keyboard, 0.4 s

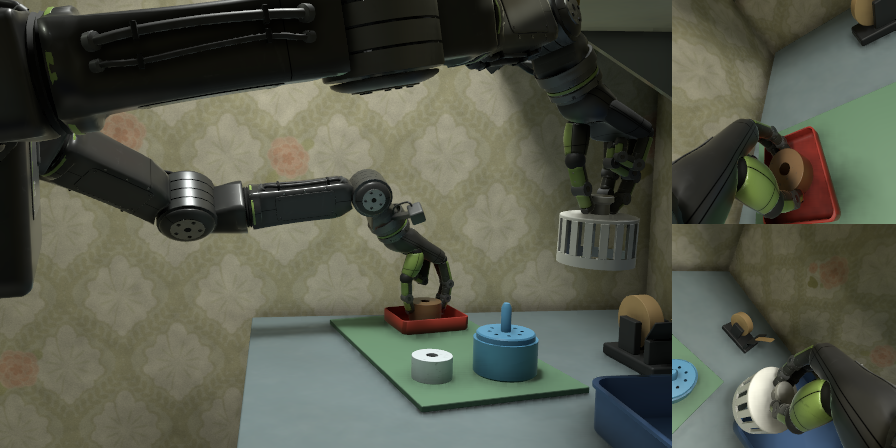R 306 80 818, 1 100 -2, 90 0 44, 15, tips 16 31 124, 24 61 125, 6 62 126, -10 43 56, -22 42 51. L 153 293 1185, 1 100 -1, -85 0 -52, 47, tips 16 -16 125, 24 -77 126, 6 -78 125, -10 -43 56, -22 -42 51. Base. Camera 344, 0 13 99, 100 0 0

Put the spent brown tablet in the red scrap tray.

R> x15 L> f10 x15
